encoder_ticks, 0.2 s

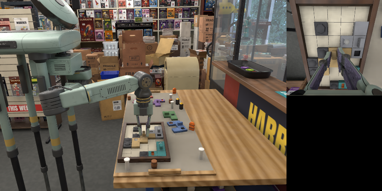R joints 95 98 -79 119 -77 96 -64, 565 -237 51, 0 0 -100, 100 -1 0, 18. Torso joints 618. Base. Camera 565 -1132 550, 0 94 -34, 100 -1 -2
3134,3165,1150,3405,1167,3136,1317,18,618,0,0,2048

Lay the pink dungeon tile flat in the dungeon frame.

3134,3168,1155,3403,1171,3139,1316,26,618,0,0,2048
